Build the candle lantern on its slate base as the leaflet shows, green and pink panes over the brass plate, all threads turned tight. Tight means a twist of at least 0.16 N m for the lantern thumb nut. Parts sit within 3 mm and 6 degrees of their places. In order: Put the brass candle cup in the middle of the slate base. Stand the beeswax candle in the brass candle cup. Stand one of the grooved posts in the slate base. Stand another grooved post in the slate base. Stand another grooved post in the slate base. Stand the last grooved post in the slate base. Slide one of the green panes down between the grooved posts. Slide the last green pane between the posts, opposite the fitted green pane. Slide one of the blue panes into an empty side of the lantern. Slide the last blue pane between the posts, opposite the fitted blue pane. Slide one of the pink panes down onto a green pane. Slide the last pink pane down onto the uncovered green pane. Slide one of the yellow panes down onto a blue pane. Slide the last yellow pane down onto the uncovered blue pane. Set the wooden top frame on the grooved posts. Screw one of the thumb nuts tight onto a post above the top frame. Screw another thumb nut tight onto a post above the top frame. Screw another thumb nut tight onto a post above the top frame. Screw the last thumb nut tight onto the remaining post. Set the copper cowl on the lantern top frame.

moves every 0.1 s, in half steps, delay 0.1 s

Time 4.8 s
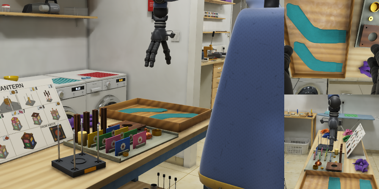C511 R526545712499600500440500420152t500408677i515590678m485590678e621443654

R500496497
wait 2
R502496496
R503494497501500502500
R504492499
R506492501
R506492501501502502500
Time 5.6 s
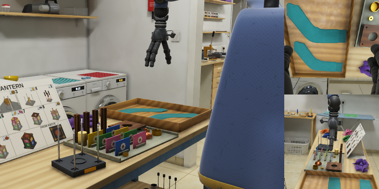C511 R526545712499600500440500420152t500408677i515590678m485590678e622444654

R506492501501502504500
R508490501e510500500
R510488502503500503500e506498498
R507488502503502503500e509500498
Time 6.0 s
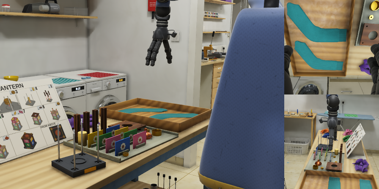C511 R527544713497600501439499420152t500408677i515590678m485590678e624443653

R510488502501502504500e513504503
R511488504501502504500e514502501
R512486506502502506500e517502502
R512486506502502506500e518504501
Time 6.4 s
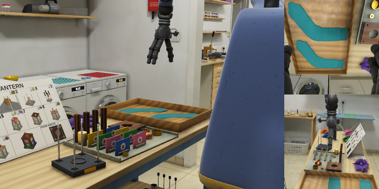C511 R529542714494600502439498421152t500408677i515590678m485590678e628442652

R514484504502502506500e521504501
R514486504502502506500e521504501
R514484504501500507500e523504500
R515484506501500507500e526504500
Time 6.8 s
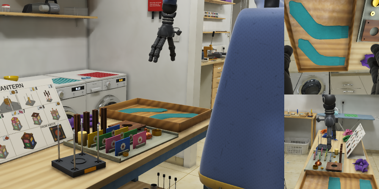C511 R532540716490599503438496422152t500408677i515590678m485590678e633442652

R516484507501502507500e527506499
R517484505503504507500e530504499
R517484505503502507500e532506498
R517482505502502509500e532506498
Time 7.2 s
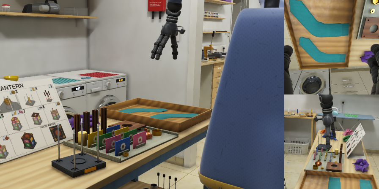C511 R535537718485599504437494423152t500408677i515590678m485590678e640442650

R517484505500502510500e533510499
R517482505502502512500e536510500
R517484505503502510500e537510498
R517482505503502510500e536510497
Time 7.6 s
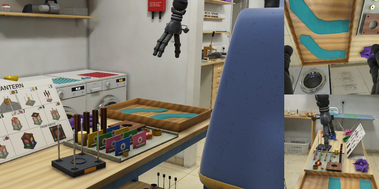C511 R538534720478597506436490423152t500408677i515590678m485590678e648442649

R518484503500502510500e536512497
R518484503502502512500e539514497
R515484503502502512500e542516497
R517484502500502513500e540516499
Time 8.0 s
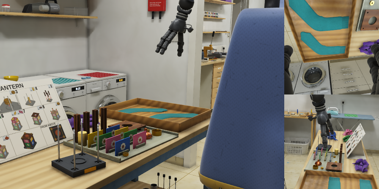C511 R541532721471595507436486424152t500408677i515590678m485590678e656444647

R514484502500502513500e542518497
R516484500501502514500e543520496
R514486499501502514500e543522496
R514486499500502513500e542524497
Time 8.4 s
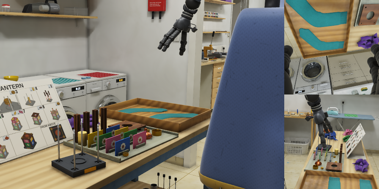C511 R544529722462592508437481425152t500408677i515590678m485590678e665446646

R514488499500502513500e541526500
R514490499500504513500e543528499
R516490497500504513500e542528497
R519492498499502514500e542532497
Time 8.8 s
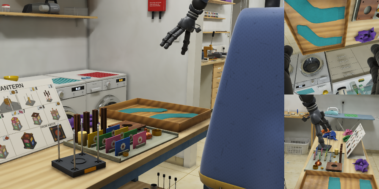C511 R547527723454588509437475426152t500408677i515590678m485590678e675450644

R519494498499502514500e542534497
R522500498497504513500e540536499
R523504497498504510500e538536500
R526506497496504508500e537538501
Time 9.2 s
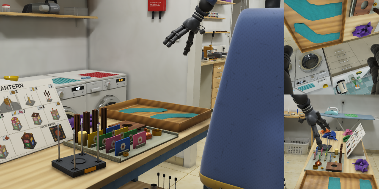C511 R551527723446584509438468428152t500408677i515590678m485590678e684456643

R527510499496506508500e537540501
R530516499495506507500e536542500
R530520496493506508500e534542501
R530524496492506506500e531542500
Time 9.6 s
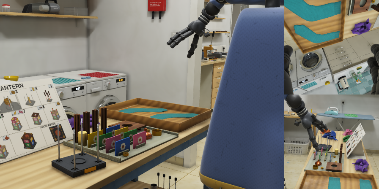C511 R556529724442581509438462431152t500408677i515590678m485590678e692464642

R529526495493506503500e528544503
R527530496493506503500e522544505
R525532493493506503500e524546504
R524534491490506503500
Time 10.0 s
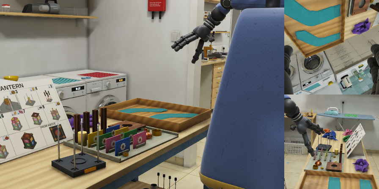C511 R562535723439579507437457436152t500408677i515590678m485590678e699472642

R518536488490506503500
R516536487491504502500e516546507
R511538486491504502500e513550510
R507538484490502503500e513552510
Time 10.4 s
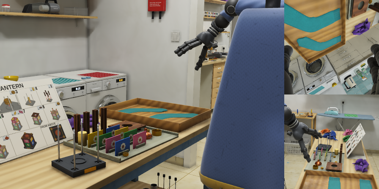C511 R566543722437577504435450442152t500408677i515590678m485590678e703482642

R502538483490502503500e509550511
R498536481491502502500e509552511
R495538478491502502500e504552512
R491536476490500503500e504550512
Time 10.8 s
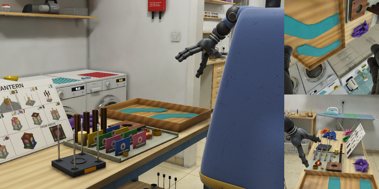C511 R567552719435576500436445447152t500408677i515590678m485590678e706492644

R487536474490500503500e499550514
R483534475491500502500e499550514
R479536474491498502500e493548516
R476532470491498502500e488548517
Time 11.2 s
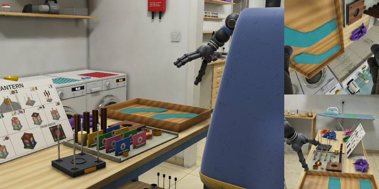C511 R564560714433574495437440452152t500408677i515590678m485590678e706501646

R472532469491496502500e487546518
R469528468491496502500e487546518
R468528467493496501500e482546519
R465524466493496501500e482540519
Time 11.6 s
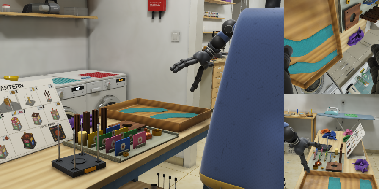C511 R559568709432573488439436454152t500408677i515590678m485590678e704511649

R463524463493494501500e478536520
R460522463493494501500e476534522
R460520463493494501500e472536523
R459516461494494499500
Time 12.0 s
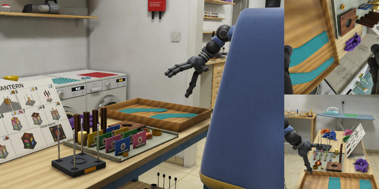C511 R551573702433572482440433455152t500408677i515590678m485590678e700518653

R457514460494494499500
R456514458494492499500
R455512460494492499500
R455510460496492498500e466518522
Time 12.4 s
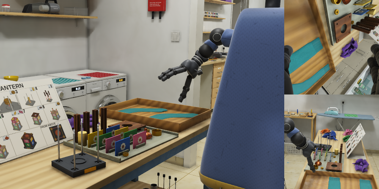C511 R542577694434571476442431456152t500408677i515590678m485590678e694524657

R456506458499492498500e468510521
R454504455499492498500e465508520
R450506451497490497500e456512525
R454500455497490497500e456508522
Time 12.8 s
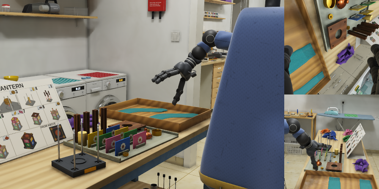C511 R533580686436571471444431454152t500408677i515590678m485590678e687527662

R459498459499490496500e457506520
R460498457500492497500e462502520
R460498457500492497500e461502519
R463496458500492497500e463496517
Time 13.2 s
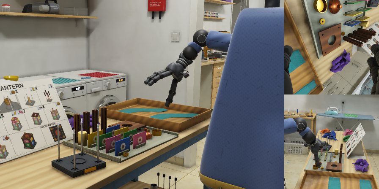C511 R524580678440572466445432451152t500408677i515590678m485590678e678528666

R465494459502490496500e460490517
R466492461503490495500e457488520
R467492462503492495500e458492518
R470490463503492495500e460488514
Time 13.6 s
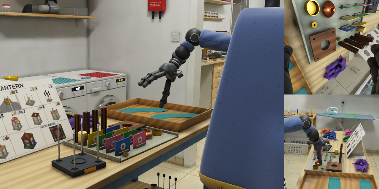C511 R516580670444574463447434447152t500408677i515590678m485590678e669527670

R473490463503492495500e462484513
R474490465503492495500e463482515
R475490466505492493500e462476513
R478490469505492493500e463474512
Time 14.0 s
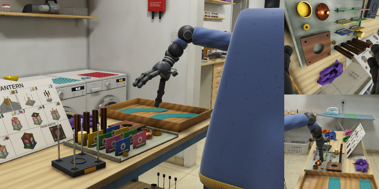C511 R510579662449577462447437443152t500408677i515590678m485590678e661523673

R479488471505492493500e462474510
R482486471506494495500e467474506
R483488473508494494500e468474508
R484486474508494494500e467472506
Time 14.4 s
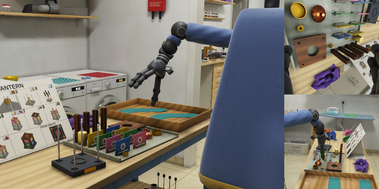C511 R506577657455581462448442438152t500408677i515590678m485590678e653518675

R486486476507494492500e467470506
R490488478507494492500e470468504
R491488479508494494500e474470503
R494486479508496494500e472466500
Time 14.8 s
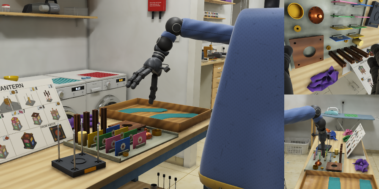C511 R503576652460585465448447433152t500408677i515590678m485590678e646511676

R495488481509496492500e476468502
R496488483509496492500e474466500
R497490484509496492500e476464499
R501490486508496491500e478464498
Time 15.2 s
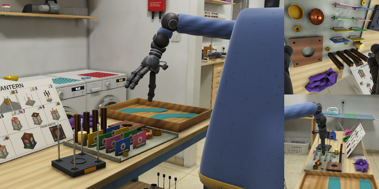C511 R502574649465588469448454428152t500408677i515590678m485590678e641504676

R504492486508496491500e479464496
R506492488508498491500e485468497
R507492489508498491500e483466495
R508494491508498491500e486468496
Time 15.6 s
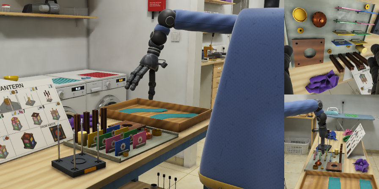C511 R502573647471592472447460425152t500408677i515590678m485590678e636496675

R511494491508498491500e485466494
R511494491508498491500e485468494
R512494493508498491500e489466493
R513496494508498491500e488466492
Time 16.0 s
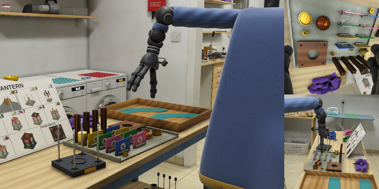C511 R505572646477595478446469422152t500408677i515590678m485590678e633488674

R515494496508500491500e491468492
R515494496508500491500e491470492
R516494497507500492500e492470491
R517494499507500492500e494474492
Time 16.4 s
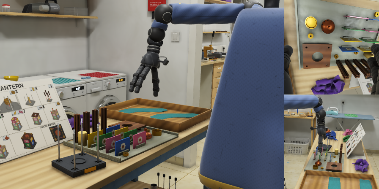C511 R508572646483597483445476420152t500408677i515590678m485590678e630481672

R517492499508500494500e495474491
R517494499508500494500e492474491
R516494500507500492500e492474491
R516494500507500492500e491478492
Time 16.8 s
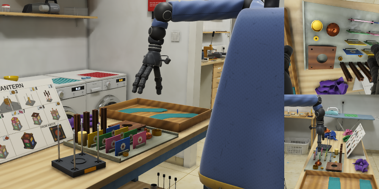C511 R511571646487598487444483419152t500408677i515590678m485590678e629475670

R516492500507502492500e494480492
R516492500506502495500e495480491
R515492503506502495500e498480491
R514492501506500495500e497482493
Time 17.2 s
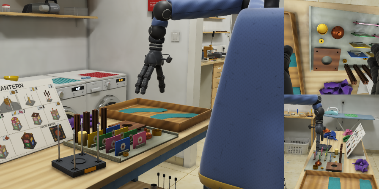C511 R514570647492599492442489419152t500408677i515590678m485590678e628470668

R514492501505500493500e495484494
R513494500503500495500e498486494
R511494501505502496500e498486494
R511494501505502496500e498488494
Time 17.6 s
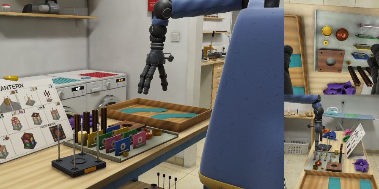C511 R517569648495600495442493419152t500408677i515590678m485590678e628465666

R511492501505500496500e498490494
R510494500505500496500e499492496
R508494501e499492496
R507494499503502497500
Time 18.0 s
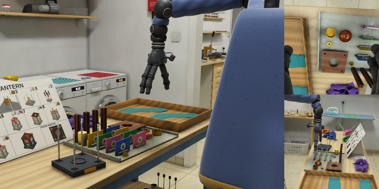C511 R520569649498600498441497419152t500408677i515590678m485590678e627462664

R507494499
R506496498
R504496499502500499500
R503496497
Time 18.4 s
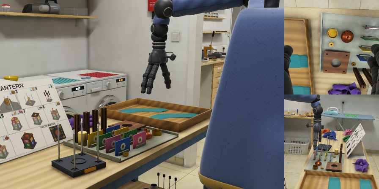C511 R521568649499600499440499420152t500408677i515590678m485590678e628461664

hold
hold
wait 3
R502494496
hold
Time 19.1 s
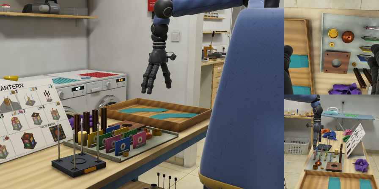C511 R521568650499600500440500420152t500408677i515590678m485590678e627461664

hold
hold
R502514496502486499500t500505500i500495500m500495500e496502501
R503532495502472499500t500512500i500488500m500488500e494508505
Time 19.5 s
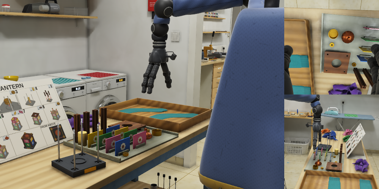C511 R522568649499600500440500420152t500408677i515590678m485590678e628461664

R503542495499464498500t500511500i500489500m500489500e495516509
R503544495498462501500t500510499i500490499m500490499e496522511
R503546495500460500500t500507499i500490499m500490499
R505544493500460500500t500506500i500489500m500489500
